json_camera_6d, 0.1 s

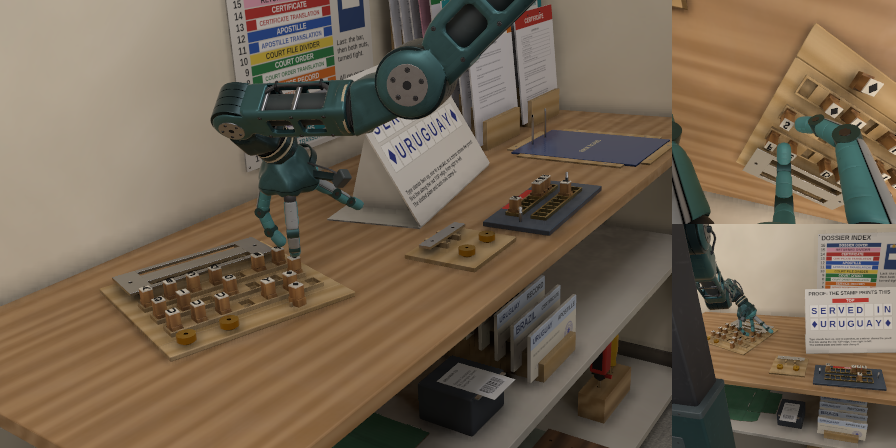R -66 25 1279, 6 89 46, -83 30 -48, 98, tips 0 -124 125, 21 12 152, -21 12 153. Base. Camera 519, -8 -94 -34
{"arm": {"position": [-0.066, 0.025, 1.279], "rotation": [0.561, 0.353, -0.749, -0.826, 0.301, -0.476], "gripper": 0.098, "thumb": [0.000, -0.124, 0.125], "index": [0.021, 0.012, 0.152], "middle": [-0.021, 0.012, 0.153]}, "base": [0.000, 0.000, 0.000]}

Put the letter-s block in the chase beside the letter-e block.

{"arm": {"position": [-0.061, 0.031, 1.285], "rotation": [0.560, 0.354, -0.749, -0.827, 0.301, -0.475], "gripper": 0.097, "thumb": [0.000, -0.123, 0.127], "index": [0.021, 0.011, 0.152], "middle": [-0.022, 0.012, 0.152]}, "base": [0.000, 0.000, 0.000]}
